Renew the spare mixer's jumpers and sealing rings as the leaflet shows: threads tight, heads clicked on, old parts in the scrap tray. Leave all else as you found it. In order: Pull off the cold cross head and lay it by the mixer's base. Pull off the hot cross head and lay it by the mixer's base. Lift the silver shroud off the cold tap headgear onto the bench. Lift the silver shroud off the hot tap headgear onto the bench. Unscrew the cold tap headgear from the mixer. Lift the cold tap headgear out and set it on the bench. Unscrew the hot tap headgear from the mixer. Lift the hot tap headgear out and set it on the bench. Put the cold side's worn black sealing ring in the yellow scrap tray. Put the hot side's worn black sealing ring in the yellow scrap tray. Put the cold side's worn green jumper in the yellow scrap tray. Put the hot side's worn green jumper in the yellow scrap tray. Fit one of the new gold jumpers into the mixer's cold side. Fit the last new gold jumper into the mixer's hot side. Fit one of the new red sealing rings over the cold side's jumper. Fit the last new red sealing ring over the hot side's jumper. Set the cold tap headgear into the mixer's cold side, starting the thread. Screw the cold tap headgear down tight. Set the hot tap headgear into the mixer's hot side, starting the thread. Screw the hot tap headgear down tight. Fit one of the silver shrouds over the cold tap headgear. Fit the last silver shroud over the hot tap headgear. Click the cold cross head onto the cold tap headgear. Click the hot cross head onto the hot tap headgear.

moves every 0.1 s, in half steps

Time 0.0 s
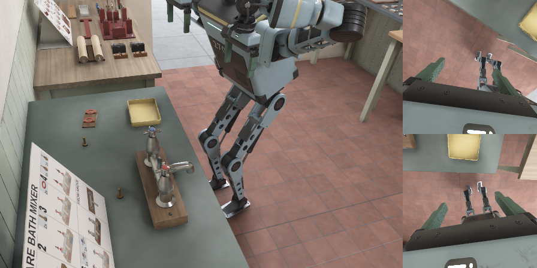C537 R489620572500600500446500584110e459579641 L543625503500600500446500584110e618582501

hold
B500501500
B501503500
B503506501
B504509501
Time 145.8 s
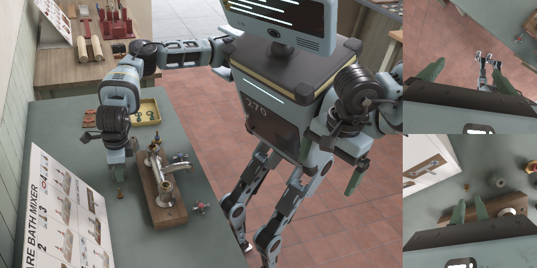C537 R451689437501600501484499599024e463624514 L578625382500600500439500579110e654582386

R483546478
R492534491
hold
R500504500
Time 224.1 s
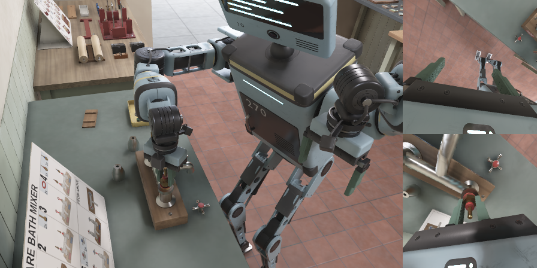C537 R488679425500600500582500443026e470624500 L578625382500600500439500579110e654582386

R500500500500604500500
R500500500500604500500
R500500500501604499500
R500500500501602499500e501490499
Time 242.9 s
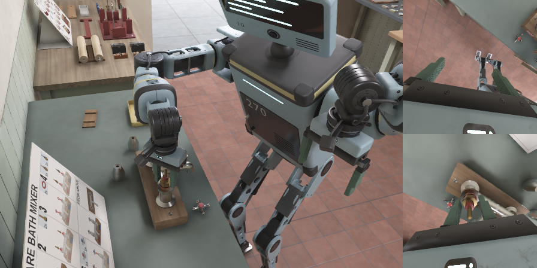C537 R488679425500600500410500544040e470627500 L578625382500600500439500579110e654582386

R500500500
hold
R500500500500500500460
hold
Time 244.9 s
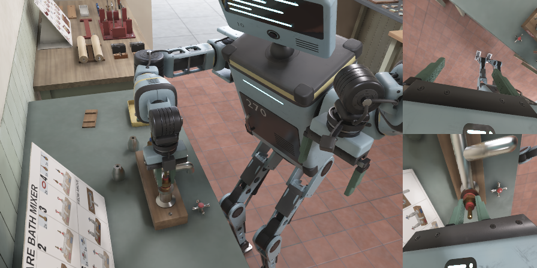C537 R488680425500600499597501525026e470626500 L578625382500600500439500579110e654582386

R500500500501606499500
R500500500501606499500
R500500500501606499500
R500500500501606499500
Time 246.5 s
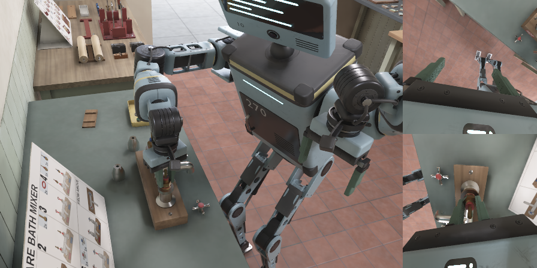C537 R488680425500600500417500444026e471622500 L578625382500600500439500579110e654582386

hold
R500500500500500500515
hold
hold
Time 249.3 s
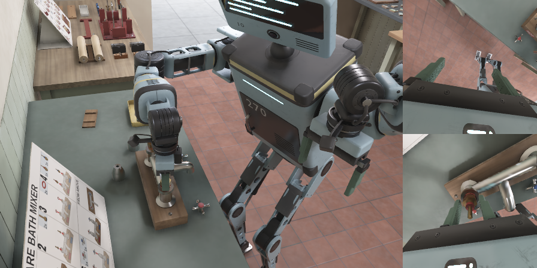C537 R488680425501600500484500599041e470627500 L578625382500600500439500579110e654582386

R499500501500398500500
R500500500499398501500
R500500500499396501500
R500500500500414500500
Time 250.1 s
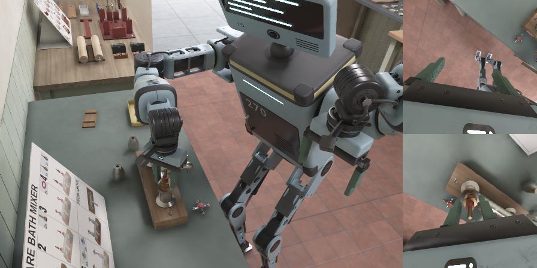C537 R488680425500600500410500543041e470627500 L578625382500600500439500579110e654582386

hold
R500500500500500500460
R500500500
hold
hold
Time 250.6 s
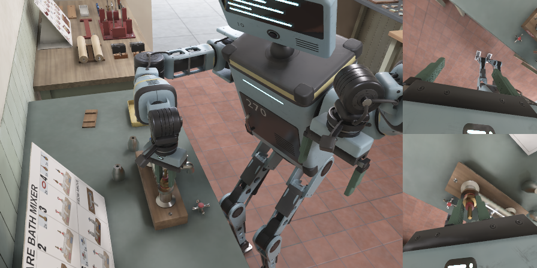C537 R488680425500600500410500543027e470627500 L578625382500600500439500579110e654582386

hold
hold
R500500500500524500500
R500500500500568500500
R500500500500596500500e500492500
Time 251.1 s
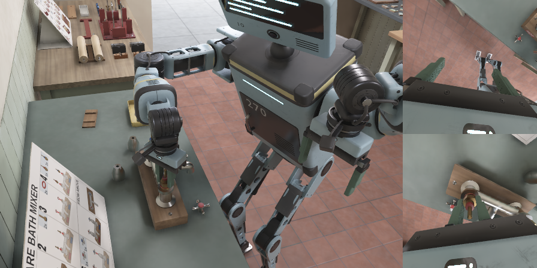C537 R488680425500600500423500564027e470627500 L578625382500600500439500579110e654582386

R500500500501604499500
R500500500501604499500
R500500500500606500500
R500500500501606501500
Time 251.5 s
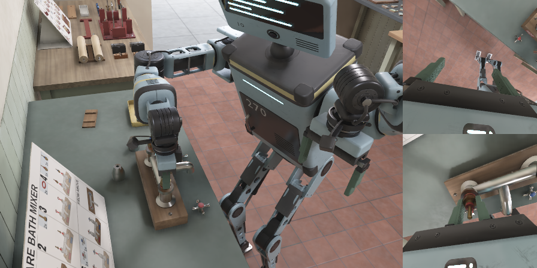C537 R488680425500600500491500600027e470627500 L578625382500600500439500579110e654582386

R500500500503606500500
R500500500501606499500
R500500500501606499500
R500500500501606499500
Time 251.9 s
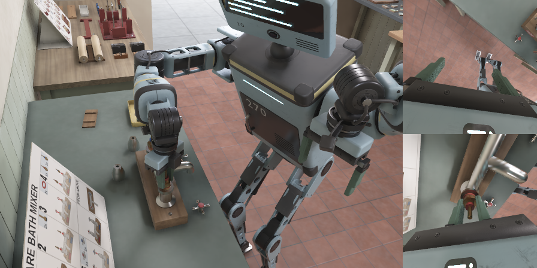C537 R488680425500600500566500575027e470626500 L578625382500600500439500579110e654582386

R500500500501606499500
R500500500501606499500
R500500500501606499500e502490496
R500500500501606499500
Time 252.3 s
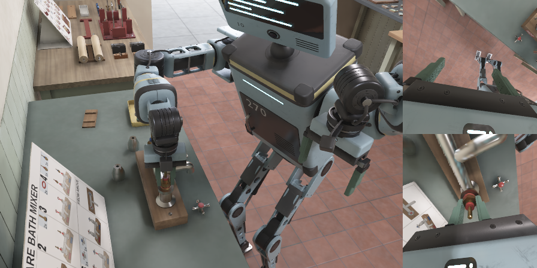C537 R488680425500600500600500504027e470625500 L578625382500600500439500579110e654583386

R500500500501606499500
R500500500501590499500
R500500500500562500500
R500500500500544500500
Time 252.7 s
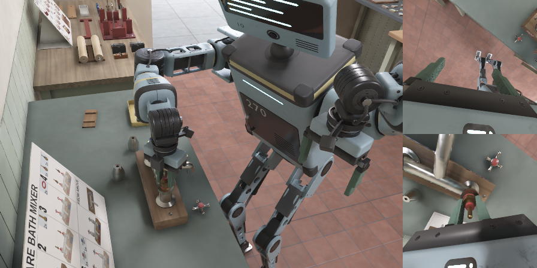C537 R488680425500600500582500443027e470625500 L578625382500600500439500579110e654583386

R500500500500538500500
R500500500500536500500
R500500500500536500500
R500500500500538500500
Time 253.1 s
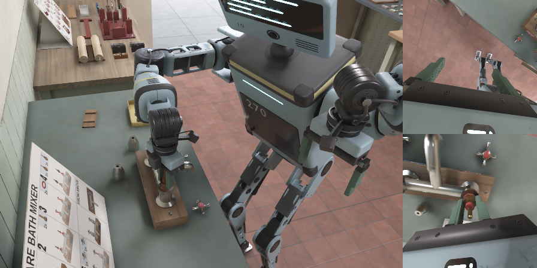C537 R488680425500600500562500422027e470624500 L578625382500600500439500579110e654583386

R500500500500538500500
R500500500500536500500
R500500500500538500500
R500500500500534500500
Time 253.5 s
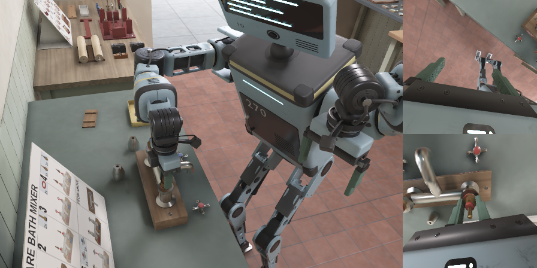C537 R488680425500600500538500407027e470624500 L578625382500600500439500579110e654583386

R500500500500494500500
hold
hold
hold
hold
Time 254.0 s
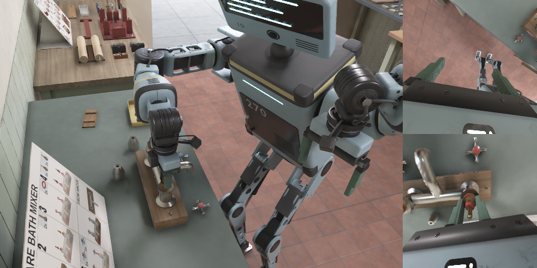C537 R488680425500600500540500408027e470624500 L578625382500600500439500579110e654583386

R500500500500506500500
R500500500500510500500
R500500500500510500500
hold
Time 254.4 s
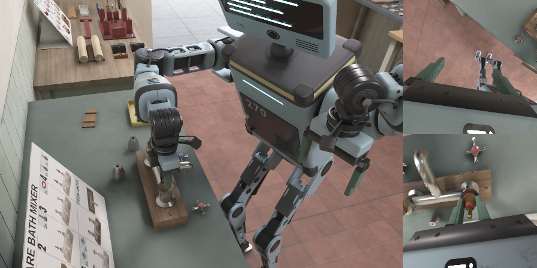C537 R488680425500600500537500407027e470624500 L578625382500600500439500579110e654583386

hold
R500500500500504500518
hold
hold
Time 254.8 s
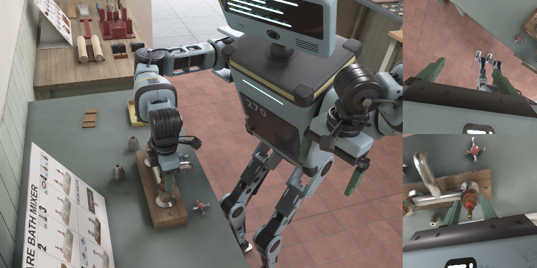C537 R488680425500600500536500407045e470624500 L578625382500600500439500579110e654583386

hold
R500482500
R500450500
R498418504500500500514
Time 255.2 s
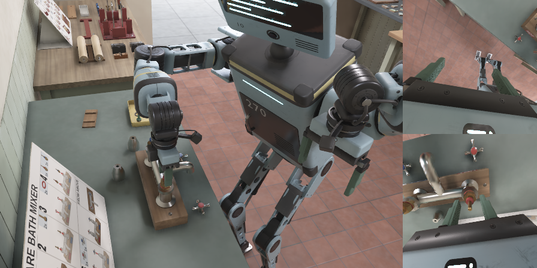C537 R487673425500600500535500406045e471622500 L578625382500600500439500579110e654583386

R496400514
R484414536
R466454570
R452490596
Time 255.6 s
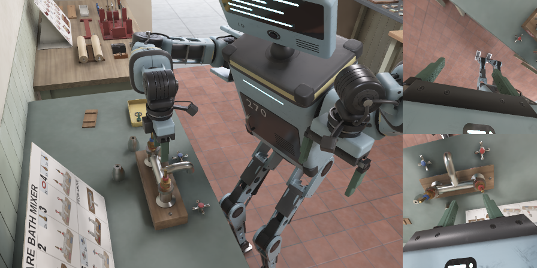C537 R482658436500600500535500406059e468614508 L578625382500600500439500579110e654583386

R447506603
R450514603
R450516603
R450514603e481512611
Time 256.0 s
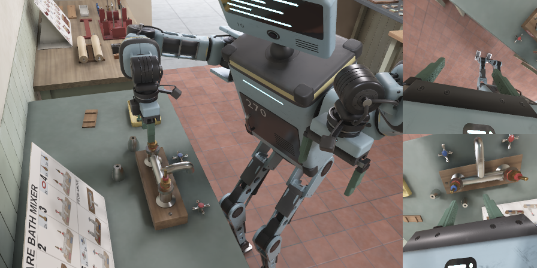C537 R471661459500600500535500406059e459617531 L578625382500600500439500579110e654583386

R450514603e491506607
R450514603
R450514603
R450526600
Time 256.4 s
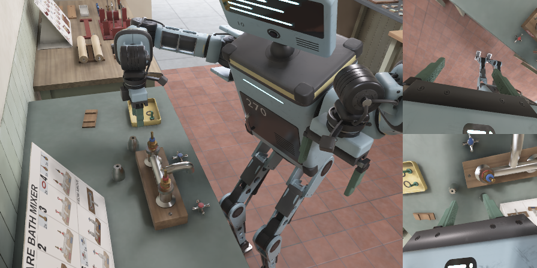C537 R460664481500600500535500406059e459620555 L578625382500600500439500579110e654582386

R452532596
R463554576
R476580548
R489592523
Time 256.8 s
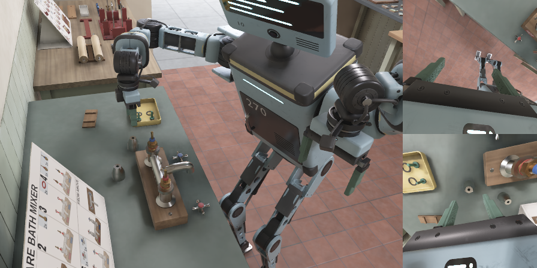C537 R453678496500600500536500407059e462626572 L578625382500600500439500579110e654582386

R495584507
R499570501e500518500
R500554500
R500534497
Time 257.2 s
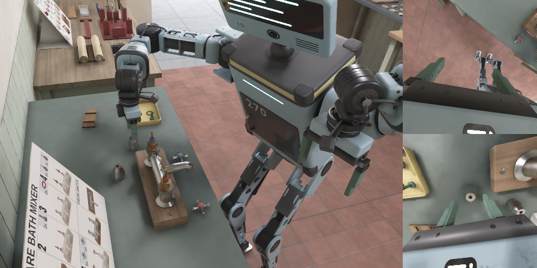C537 R453692496500600500536500407059e462631573 L578625382500600500439500579110e654582386

hold
R500504500
hold
hold
R500522500
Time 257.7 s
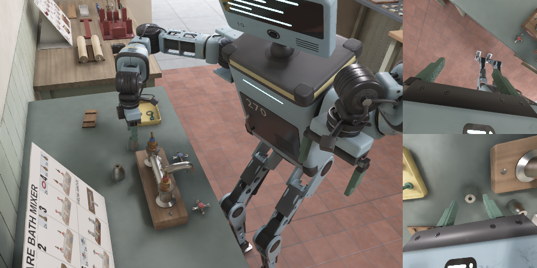C537 R453694496500600500536500407059e462632572 L578625382500600500439500579110e654582386

R499546499
R499554499
R500548500
R500540500
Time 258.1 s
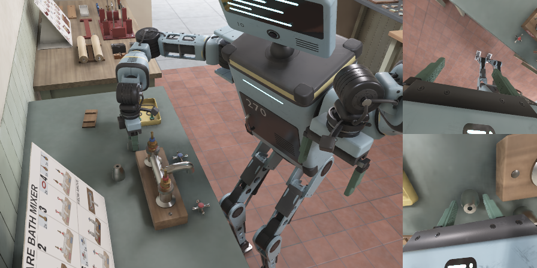C537 R453705496500600500536500407059e462636572 L578625382500600500439500579110e654582386

R500530500
R500516500
hold
R500500500
R500500500499500501495
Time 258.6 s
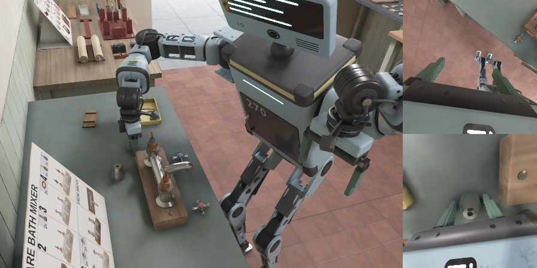C537 R453708496500600500536500407059e462638571 L578625382500600500439500579110e654582386

hold
R500500500500500500495
R500500500500500500495
hold
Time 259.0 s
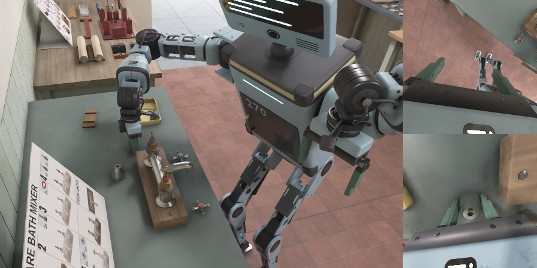C537 R453708496500600500536500407049e462638571 L578625382500600500439500579110e654582386

R500500500500500500495
hold
R501500499500500500495
hold
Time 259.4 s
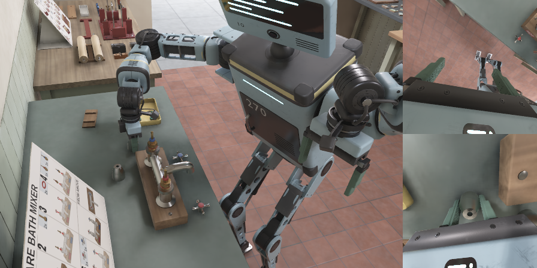C537 R453708496500600500536500407043e462638571 L578625382500600500439500579110e654582386

R500500500
hold
R500500500500500500495
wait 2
R500474500
R500446500e499474501
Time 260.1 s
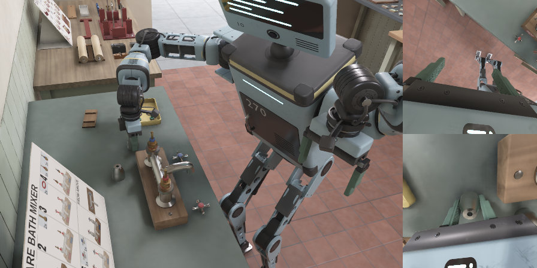C537 R453704496500600500536500407042e462637572 L578625382500600500439500579110e654582386

R501416501
R503396500
R509386489
R520390474501500499500
